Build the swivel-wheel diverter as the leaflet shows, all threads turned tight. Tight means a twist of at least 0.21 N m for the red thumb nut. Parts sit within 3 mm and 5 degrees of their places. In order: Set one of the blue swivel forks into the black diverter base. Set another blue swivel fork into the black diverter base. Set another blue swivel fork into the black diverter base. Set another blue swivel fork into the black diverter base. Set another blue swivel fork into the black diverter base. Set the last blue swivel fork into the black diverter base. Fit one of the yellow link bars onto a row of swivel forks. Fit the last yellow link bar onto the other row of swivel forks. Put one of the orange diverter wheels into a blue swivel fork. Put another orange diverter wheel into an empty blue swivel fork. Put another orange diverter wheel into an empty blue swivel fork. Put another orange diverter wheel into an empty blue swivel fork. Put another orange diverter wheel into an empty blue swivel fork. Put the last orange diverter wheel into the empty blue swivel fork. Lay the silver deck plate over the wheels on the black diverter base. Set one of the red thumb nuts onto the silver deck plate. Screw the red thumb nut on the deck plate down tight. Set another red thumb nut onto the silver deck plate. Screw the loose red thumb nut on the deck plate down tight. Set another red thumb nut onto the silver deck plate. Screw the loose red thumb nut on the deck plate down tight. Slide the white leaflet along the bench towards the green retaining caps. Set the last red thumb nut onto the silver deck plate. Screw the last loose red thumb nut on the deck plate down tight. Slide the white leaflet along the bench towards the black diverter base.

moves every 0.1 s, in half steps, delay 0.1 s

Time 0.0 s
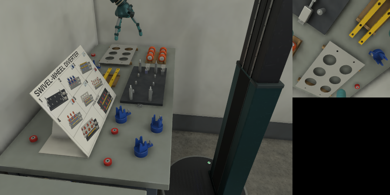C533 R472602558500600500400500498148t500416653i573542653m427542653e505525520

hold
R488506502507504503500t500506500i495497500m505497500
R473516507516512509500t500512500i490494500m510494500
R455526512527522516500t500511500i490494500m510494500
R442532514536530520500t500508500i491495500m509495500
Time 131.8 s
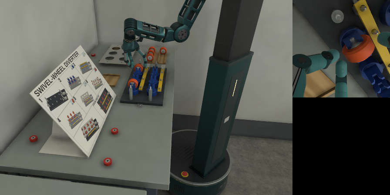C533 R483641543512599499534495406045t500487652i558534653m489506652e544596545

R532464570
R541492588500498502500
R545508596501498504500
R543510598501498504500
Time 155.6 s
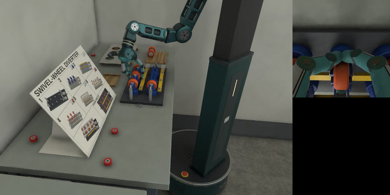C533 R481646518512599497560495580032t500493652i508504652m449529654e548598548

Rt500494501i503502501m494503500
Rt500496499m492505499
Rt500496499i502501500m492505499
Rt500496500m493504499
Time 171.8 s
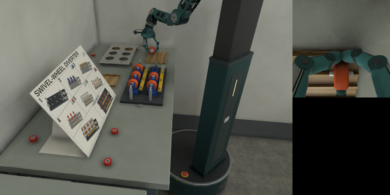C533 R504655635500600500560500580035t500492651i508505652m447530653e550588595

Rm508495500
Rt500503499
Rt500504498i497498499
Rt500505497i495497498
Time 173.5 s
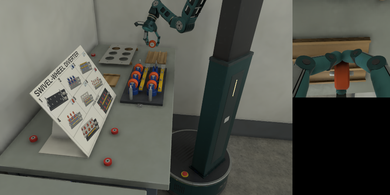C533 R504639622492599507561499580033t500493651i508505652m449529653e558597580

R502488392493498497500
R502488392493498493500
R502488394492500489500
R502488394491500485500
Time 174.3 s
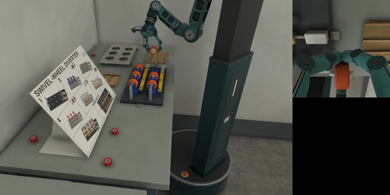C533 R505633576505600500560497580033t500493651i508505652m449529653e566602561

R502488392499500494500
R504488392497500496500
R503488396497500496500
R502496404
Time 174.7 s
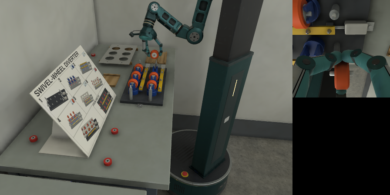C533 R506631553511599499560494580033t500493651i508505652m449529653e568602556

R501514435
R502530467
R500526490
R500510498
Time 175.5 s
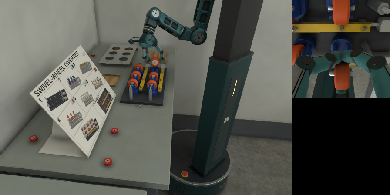C533 R507635538512599499560494580033t500493651i508505652m449529653e571603554

R502530498
R500528500
R500528500
R500526500
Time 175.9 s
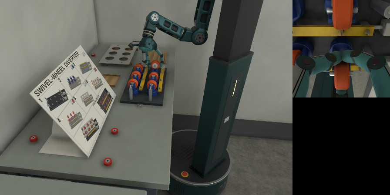C533 R507640538513599500559492580033t500493651i508505652m449529653e572603554

R500526500
R500524500
R500516500
hold
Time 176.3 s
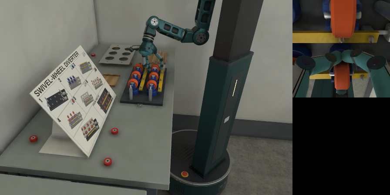C533 R507646538513599500559492580033t500493651i508505652m449529653e574603554

hold
Rt500495500i503501500m494503500
Rt500496499m492505499
Rt500496499m492505499
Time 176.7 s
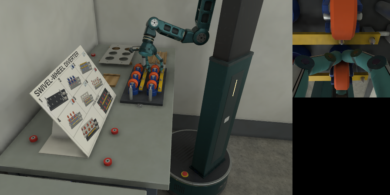C533 R507647538513599500559492580037t500491651i509505652m447531653e574603554

Rt500497500m494503499
Rt500498501m499501500
Rt500500502
hold
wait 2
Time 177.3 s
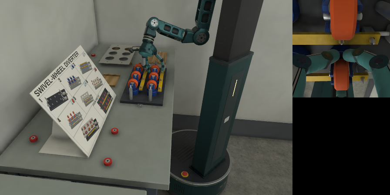C533 R507647538513599500559492580045t500488652i510506652m441534652e574603554

hold
R498498500
R496494501
R496486501
R498476500
R500464500
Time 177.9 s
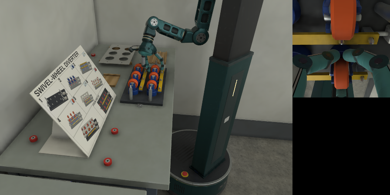C533 R506645538513599500559492580044t500488652i510506652m441534652e573603554

R500456500
R500458500
R500468500
R500482500
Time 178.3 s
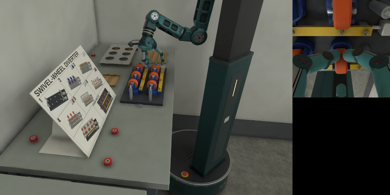C533 R506637538513599500559492580044t500488652i510506652m441534652e571603554

hold
hold
hold
R497472507t500480500i517510500m532482500
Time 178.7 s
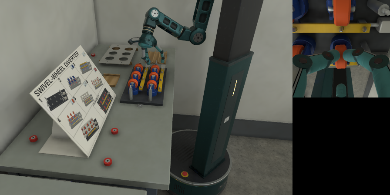C533 R506635538513599500559492580044t500488652i510506652m441534652e570603554

R494446513499498504500t500474500i522513500m527485500
R492446522491490520500t500474500i523513500m515491499
R493464528484482535500t500480500i519511500m496502499
R497480531480478548500t500482500i517510500m488507500
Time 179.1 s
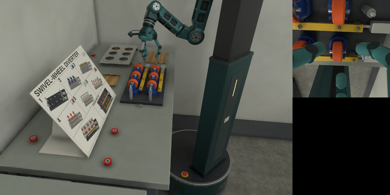C533 R504626541503600496555501583061t500461653i532519653m465520653e568602555

R499492529481476554500t500483500i517510500m485509500
R495500531486468551500t500483500i516509500m484509500
R488504537496460547500t500483500i516509500m484509500
R484508539502456546500t500482499i516509499m484509499
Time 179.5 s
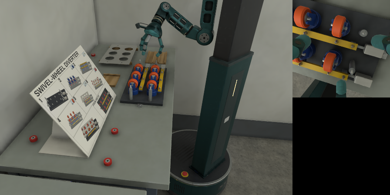C533 R503624547470593482531528591106t500438653i553531653m447531653e581603553

R484512537508458547500t500485500i516509499m485509499
R488512537514460548500t500487500i513507500m488507500
R492510534521464549500t500492500i507504500
R491510532528468548500m497502500
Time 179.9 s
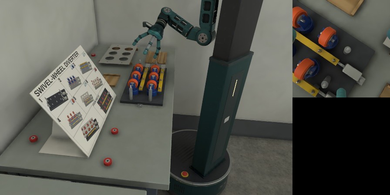C533 R499626555446580475493526596148t500418653i572542652m428541653e582603551

R491510528534472545500
R489510528541474540500
R487510529548476532500
R487508531555476523500
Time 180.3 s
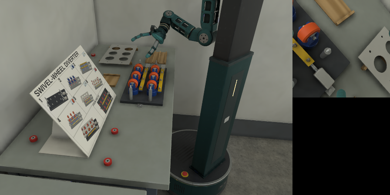C533 R497628561427566481469494595148t500416653i573542653m427542653e583602549

R489506528558478517500
R488506526559480512500
R488508526560482508500
R488506526561482500500
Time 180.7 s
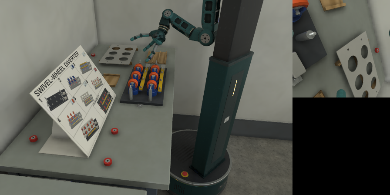C533 R494629568422562495458453578148t500416653i573542653m427542653e585602549

R488506526562482493500
R488506526559482488500
R488508526558480486500
R489508528558478486500
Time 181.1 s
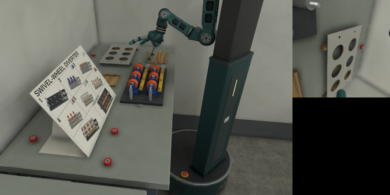C533 R492631574424564512446428544148t500416653i573542653m427542653e584602552

R489508528558476486500
R487508529556474484500
R487508531554472483500
R487508533551470477500
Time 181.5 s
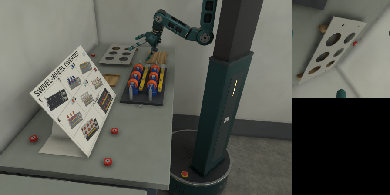C533 R489632580428564525434425501148t500416653i573542653m427542653e581603554

R487506531548470472500
R487506531541470465500
R487506529533468458500
R487506529527468455500
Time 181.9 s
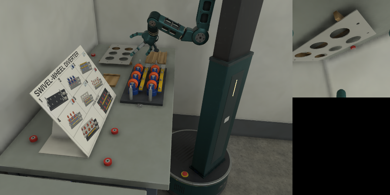C533 R486634587436571531424447463148t500416653i573542653m427542653e574603555

R485506529522466454500
R485506531518462452500
R487506531514460451500
R487506531508458452500
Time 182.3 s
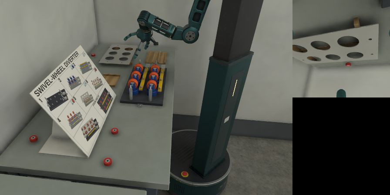C533 R484636593455585528425482436148t500416653i573542653m427542653e561601557

R485506529502456455500
R485506531498454456500
R485506533495452458500
R485508533491452461500
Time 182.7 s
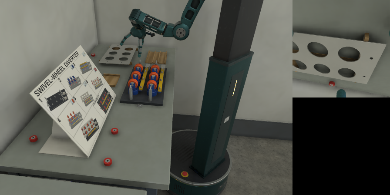C533 R482637599478596518447504415148t500416653i573542653m427542653e549598560

R483508533487452462500
R484508535485450462500
R484508535484450464500
R482510540483448472500
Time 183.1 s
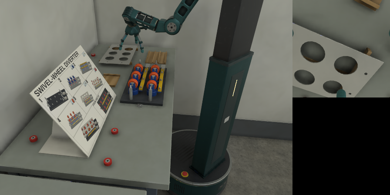C533 R479639606502600505483505402148t500416653i573542653m427542653e538593566

R481510544485444482500
R482514548488442492500
R482518548491444497500
R486528539494458501500
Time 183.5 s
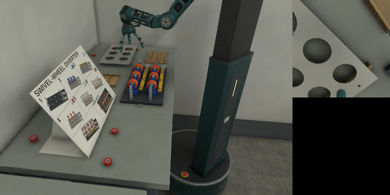C533 R475642615514599498523495403148t500416653i573542653m427542653e532588573

R490534524498476502500
R496524511500490502500
hold
hold
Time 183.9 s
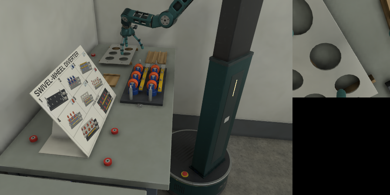C533 R473647620514599498539493408148t500416653i573542653m427542653e531586576

R502500498
hold
hold
Ri494496501
Ri478488506
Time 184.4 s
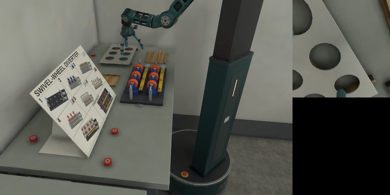C533 R473647620514599499538493408148t500416653i573542653m427542653e532587576

Ri478488505
Ri479488503
Ri486492500
Ri490494499
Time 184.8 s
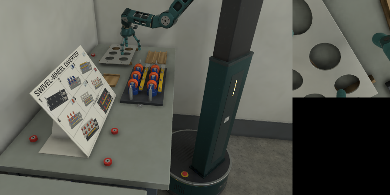C533 R473647620514599499538493408134t500416653i550529658m427542653e532587576

Ri492495498
Ri493496498
Ri493496497
Ri494496497
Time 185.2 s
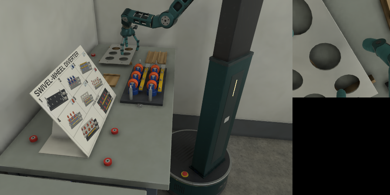C533 R473647620514599499538493408125t500416653i538522656m427542653e532587576

hold
hold
R498522502500498500500
R498542502
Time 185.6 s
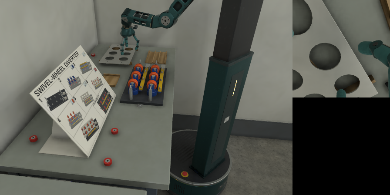C533 R473647620514599499538493408121t500416653i533519653m427542653e532587576

R500544500
R500534500t500499500
R500520500
hold
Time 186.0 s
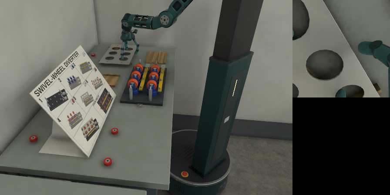C533 R473656620514599499539493408121t500416653i532519653m427542653e531586577

hold
hold
Rt500507500i497498500m503498500
Rt500509500i495497500m505497500
Rt500509500i495497500
